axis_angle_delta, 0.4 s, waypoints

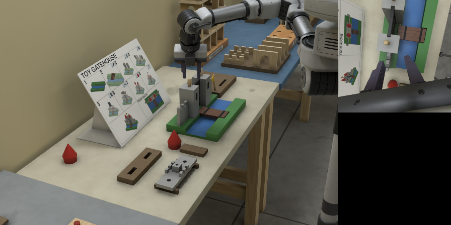R 716 -23 220, 17 -27 -95, -85 -53 0, 40. Base. Camera -174 1211 839, 56 -69 -45, -79 -62 -4

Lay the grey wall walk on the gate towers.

position: -5.3 10.1 -1.9; rotation: -0.08 -0.08 0.99 25.9
base: 0.0 0.0 0.0
